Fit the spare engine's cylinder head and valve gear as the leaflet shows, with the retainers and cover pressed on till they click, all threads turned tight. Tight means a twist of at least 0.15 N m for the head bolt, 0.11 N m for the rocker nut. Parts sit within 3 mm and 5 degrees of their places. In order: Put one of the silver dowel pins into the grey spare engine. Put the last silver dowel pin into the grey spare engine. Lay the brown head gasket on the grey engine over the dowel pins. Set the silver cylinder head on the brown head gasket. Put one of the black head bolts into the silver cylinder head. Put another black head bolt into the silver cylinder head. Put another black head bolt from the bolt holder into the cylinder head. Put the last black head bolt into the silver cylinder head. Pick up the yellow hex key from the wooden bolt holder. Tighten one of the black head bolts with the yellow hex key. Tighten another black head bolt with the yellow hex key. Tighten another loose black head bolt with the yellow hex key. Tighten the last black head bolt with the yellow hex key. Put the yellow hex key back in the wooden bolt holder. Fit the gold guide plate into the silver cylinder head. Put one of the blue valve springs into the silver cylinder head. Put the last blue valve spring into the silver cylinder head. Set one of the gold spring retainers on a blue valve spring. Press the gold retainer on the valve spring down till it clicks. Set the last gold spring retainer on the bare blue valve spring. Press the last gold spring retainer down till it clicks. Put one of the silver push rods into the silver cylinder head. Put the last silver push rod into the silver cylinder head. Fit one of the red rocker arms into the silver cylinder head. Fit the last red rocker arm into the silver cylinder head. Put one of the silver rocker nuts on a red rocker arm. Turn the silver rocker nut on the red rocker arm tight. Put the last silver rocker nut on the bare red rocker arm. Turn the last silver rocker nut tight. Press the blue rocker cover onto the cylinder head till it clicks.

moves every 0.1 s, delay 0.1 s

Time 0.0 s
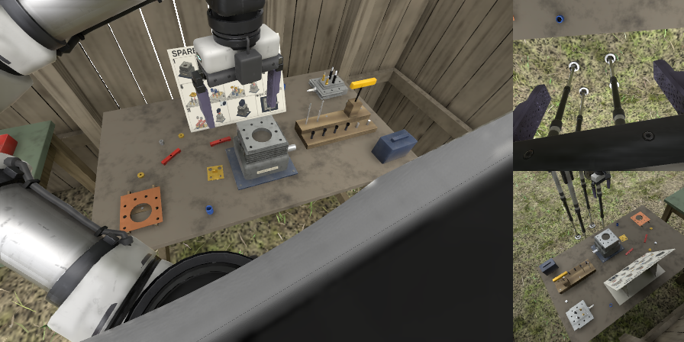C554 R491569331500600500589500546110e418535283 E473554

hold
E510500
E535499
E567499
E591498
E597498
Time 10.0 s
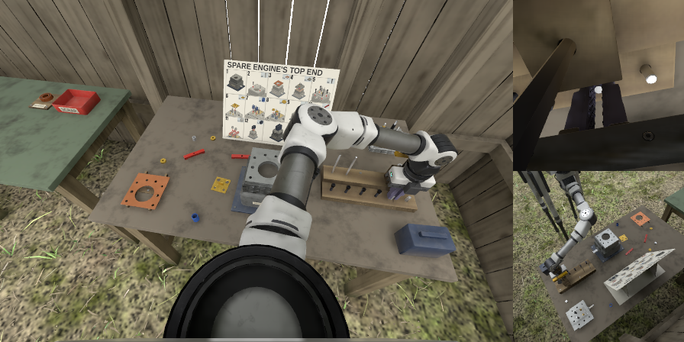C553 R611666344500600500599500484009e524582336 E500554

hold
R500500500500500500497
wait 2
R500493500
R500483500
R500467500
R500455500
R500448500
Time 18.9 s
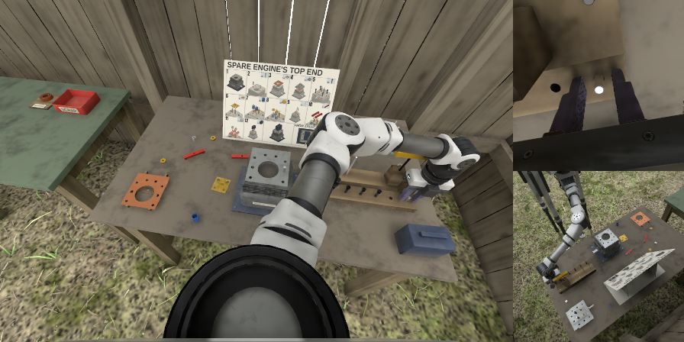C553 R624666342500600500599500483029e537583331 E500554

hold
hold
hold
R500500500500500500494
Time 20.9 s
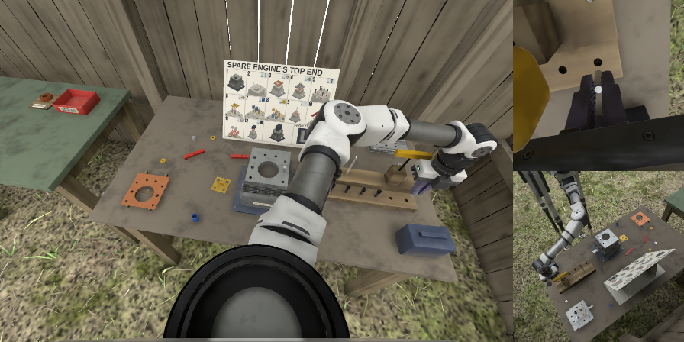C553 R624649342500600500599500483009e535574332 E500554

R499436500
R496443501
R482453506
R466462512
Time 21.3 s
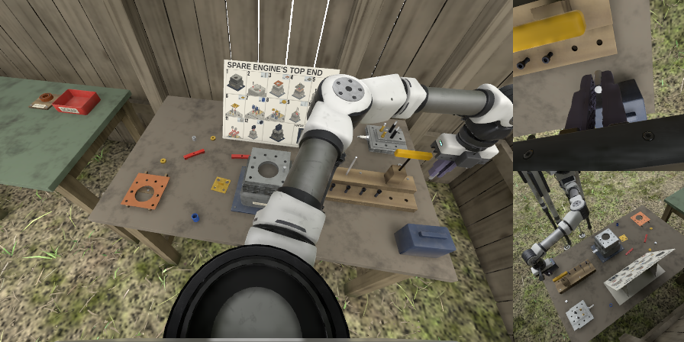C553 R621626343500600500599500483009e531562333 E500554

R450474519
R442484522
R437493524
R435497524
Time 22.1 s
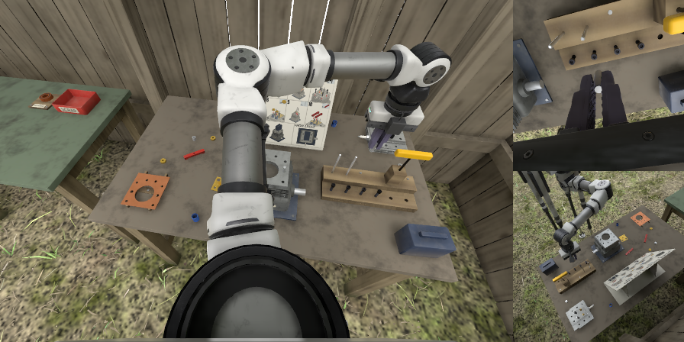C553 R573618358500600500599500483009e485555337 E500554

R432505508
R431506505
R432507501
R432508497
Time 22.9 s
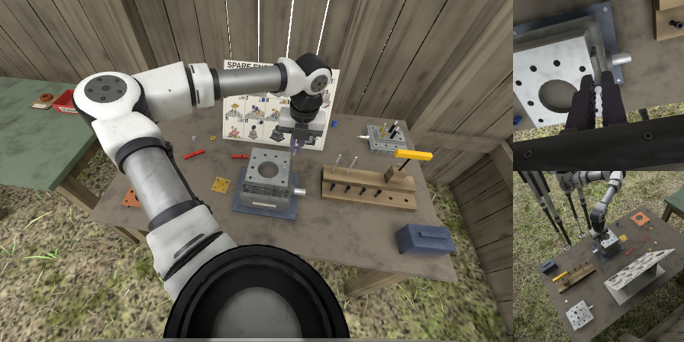C553 R519625357500600500599500483009e438557315 E500554

R438510489
R446509490
R461507493
R475504496
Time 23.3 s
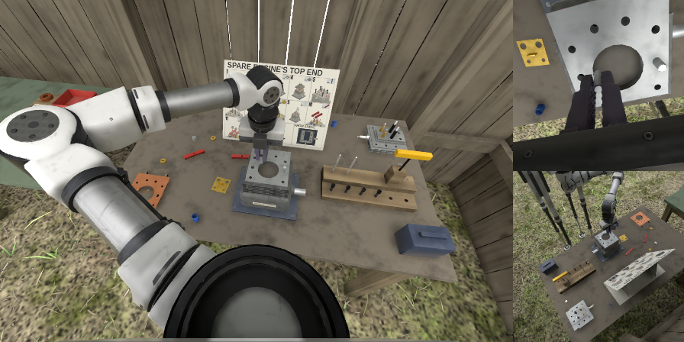C553 R497628353500600500599500483009e425559299 E500554

R489502498
hold
hold
hold
R500505500
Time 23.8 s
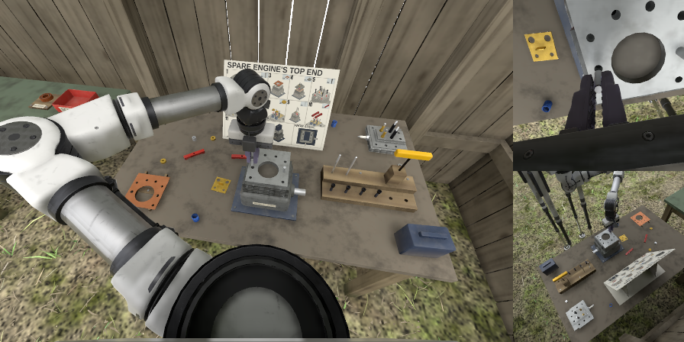C553 R495629352500600500599500483009e423559297 E500554

R500510500
R500513500
R500512500
R500511500
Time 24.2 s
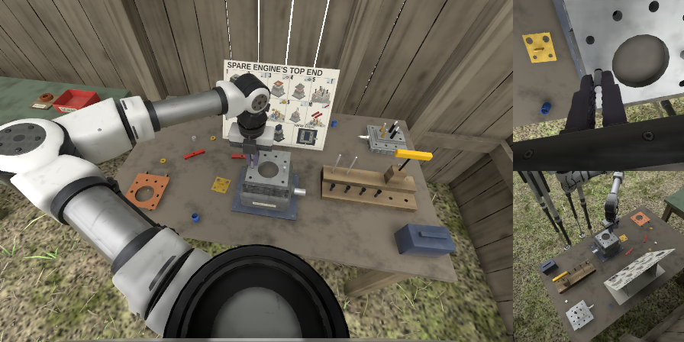C553 R494633352500600499599500483009e423561298 E500554

R500509500
R500506500
hold
hold
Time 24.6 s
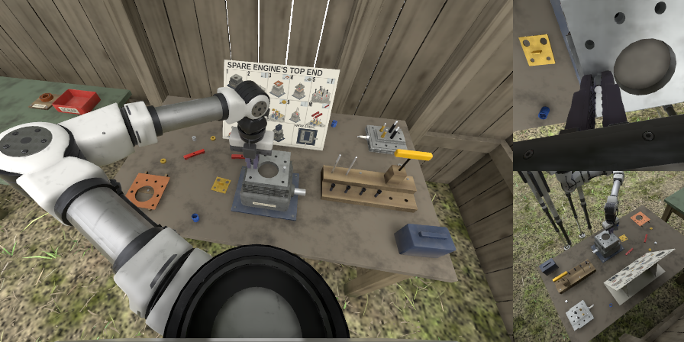C553 R494636352500600500599500483009e423562298 E500554

R500501500500500500512
hold
hold
hold
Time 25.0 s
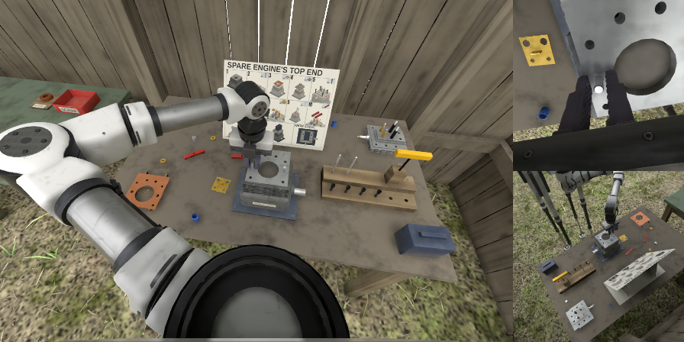C553 R494636352500600500599500483021e423562298 E500554

R500496500
R500488500
R500480500500500500512
R500474500
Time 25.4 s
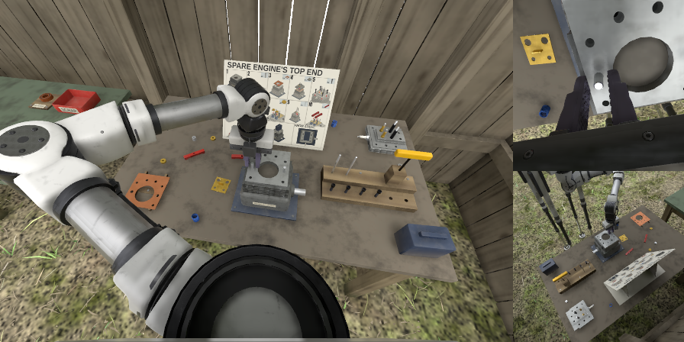C553 R495632352500600500599500483033e423560298 E500554

R495477499500498500500
R487488498500494500500
R473501496500488500500
R457511495500480500500
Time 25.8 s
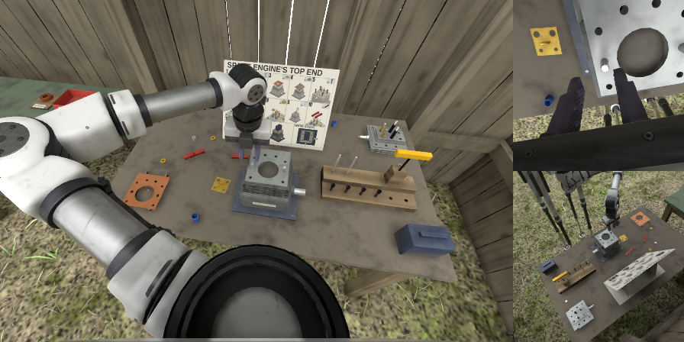C553 R490626351500600500600500491033e421557293 E500554

R443518493500474500500
R436523492500470500500
R433525491500469500500
R433526491500469500500
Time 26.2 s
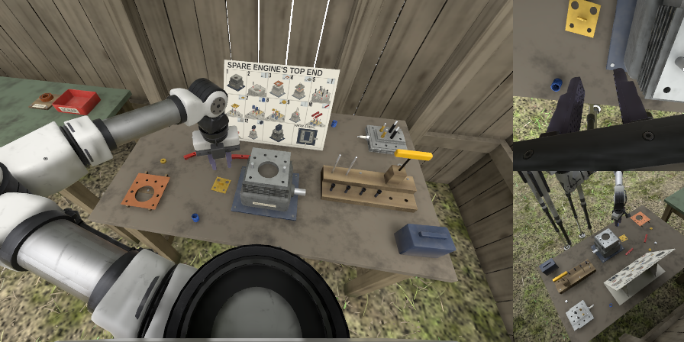C553 R466635348500600500595500530033e413561276 E500554

R433525491500469500500
R433526491500469501500
R432526491500468501500
R432526491500469501500
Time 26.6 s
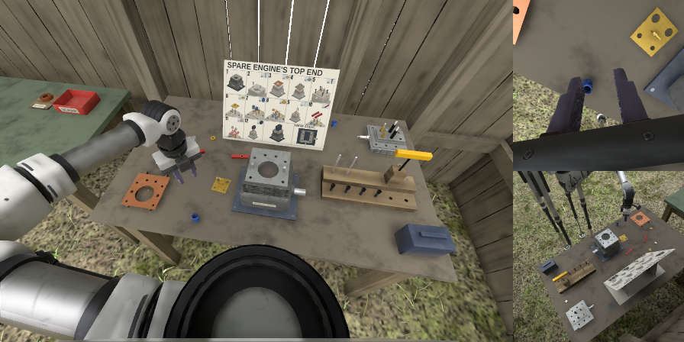C553 R439645344500600500574500567033e409565261 E500554

R433525491500469500500
R434525491500469500500
R436525491500470500500
R441523492500473501500
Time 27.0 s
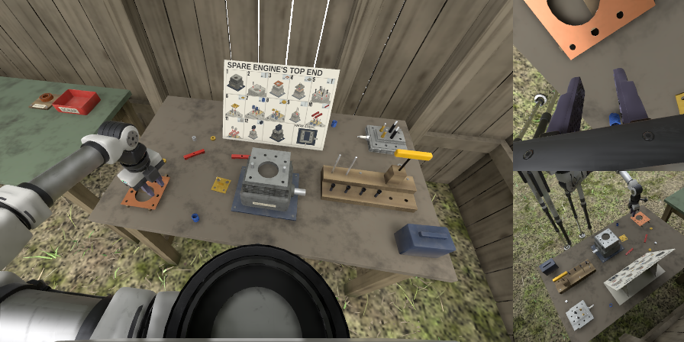C553 R412655340501600500539500592033e408571254 E500554

R453518494500478501500
R468511496500485501500
R483506498500492500500
R493502499
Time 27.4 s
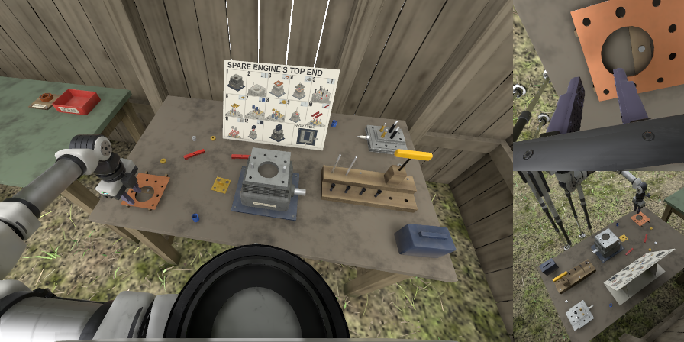C553 R398661338500600500517500599033e408574252 E500554

hold
hold
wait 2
R501505500
R501511499
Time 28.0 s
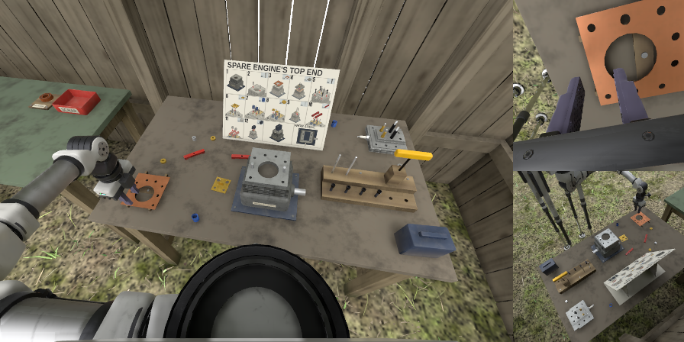C553 R397661338500600500517500599033e408575253 E500554

R501521498
R501526499
R501524499
R500516500
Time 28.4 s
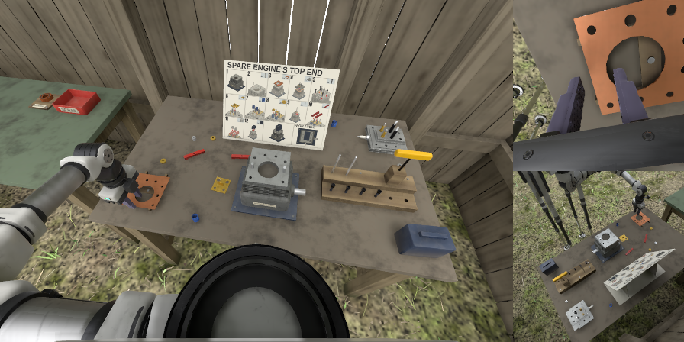C553 R398669338500600500517500599033e408579254 E500554

R500508499
hold
hold
R500500500501500500495
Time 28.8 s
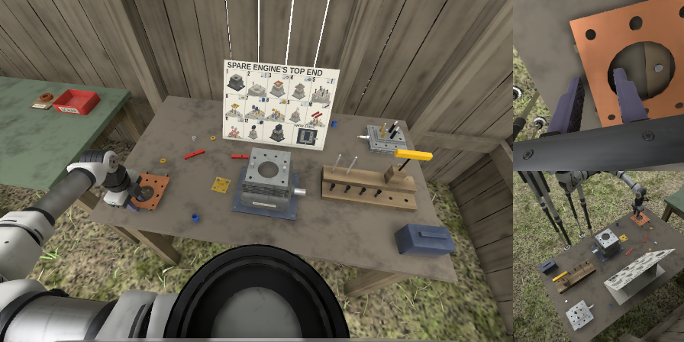C553 R398672338500600500517500599033e408581254 E500554

hold
hold
hold
hold
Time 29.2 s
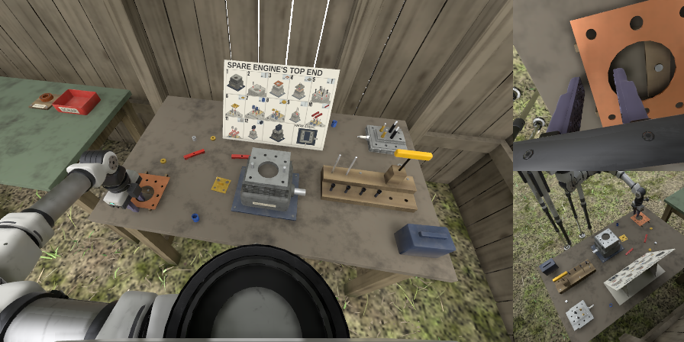C553 R398672338500600501517499599029e408581253 E500554

R500500500500500500495
hold
R500500500500500500495
hold
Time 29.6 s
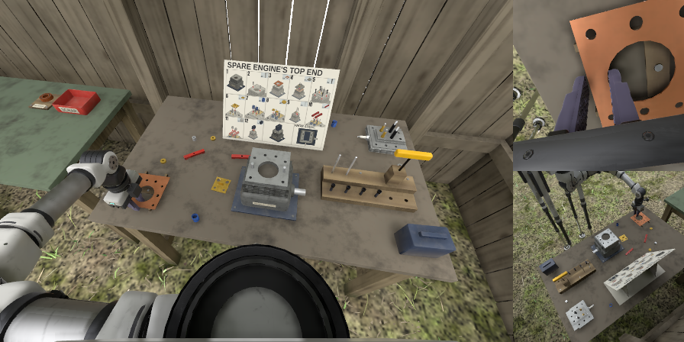C553 R398672338500600501517499599019e408581253 E500554

R500500500500500500495
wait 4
R500494500
R501486501
R508478501
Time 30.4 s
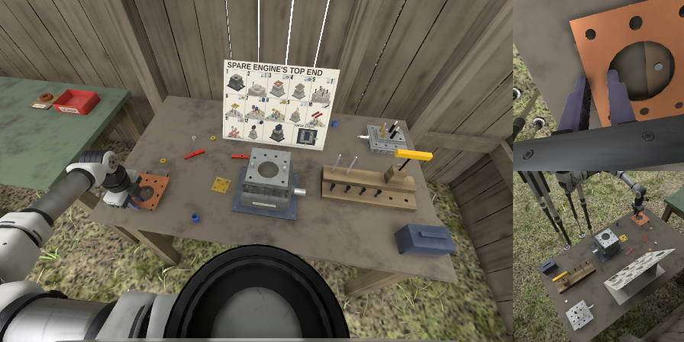C553 R398671337500600500517500599019e408580253 E500554

R519472501
R534465502500500500500
R545458503
R553456502
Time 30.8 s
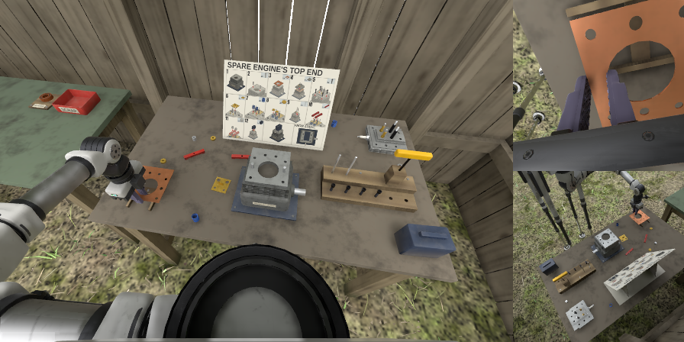C553 R407659338500600500517500599019e408574252 E500554

R555455502e502477501
R557456502e503477505
R558457503e504477510
R561461503500500500500
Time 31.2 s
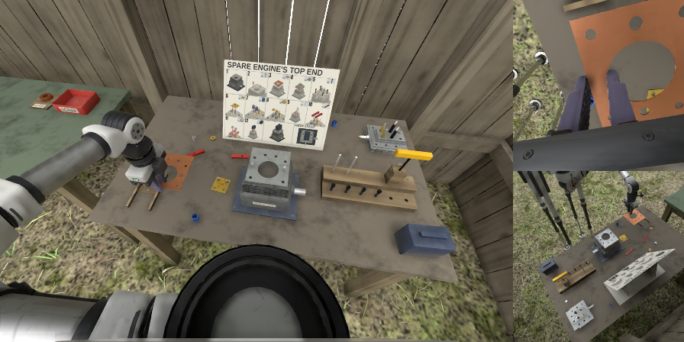C553 R432639339500600500517500599019e409560254 E500554

R563466503
R566473503
R568479504
R570486504
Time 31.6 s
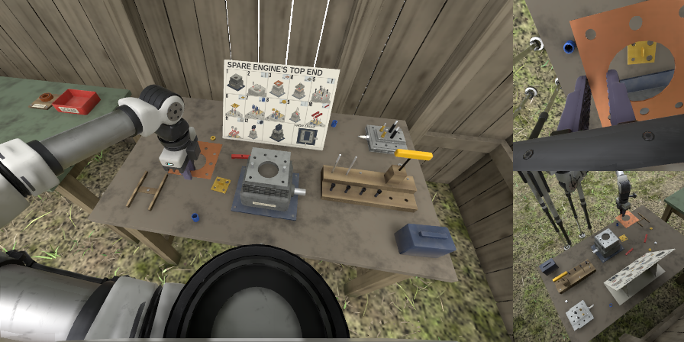C553 R454629340499600500517500599019e411554261 E500554

R571492504
R571498503
R571503503
R566506503
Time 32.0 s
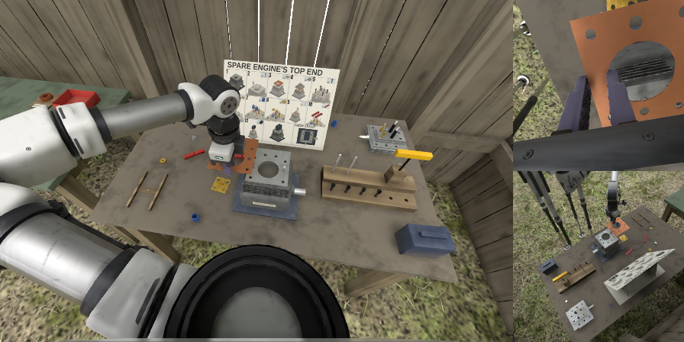C553 R482626342499600500516500599019e416550279 E500554

R559506503
R543504502
R527502502
R512501501
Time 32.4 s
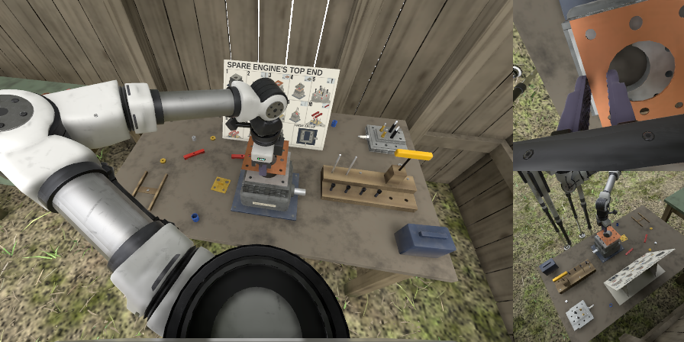C553 R504628343500600500517500599019e427550300 E500554

hold
hold
hold
hold
R499502496
